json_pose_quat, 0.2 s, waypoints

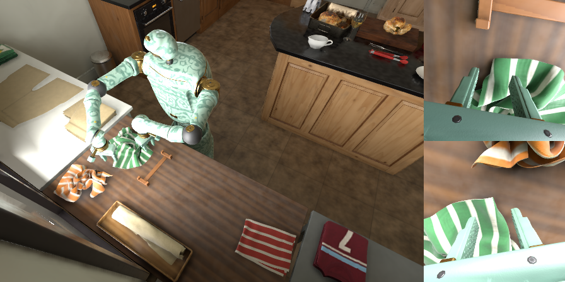R 627 -77 866, 0 0 -100, 45 -89 0, 49. L 448 44 854, 0 0 -100, 99 -11 0, 45. Base. Camera 893 701 1920, -51 -28 -81, -51 86 2
{"right": {"position": [0.627, -0.077, 0.866], "rotation": [0.000, 0.973, 0.230, 0.002], "gripper": 0.049}, "left": {"position": [0.448, 0.044, 0.854], "rotation": [0.001, 0.744, 0.668, 0.002], "gripper": 0.045}, "base": [0.000, 0.000, 0.000]}

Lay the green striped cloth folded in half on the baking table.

{"right": {"position": [0.628, -0.077, 0.865]}, "left": {"position": [0.448, 0.043, 0.853], "rotation": [0.001, 0.741, 0.671, 0.002]}}
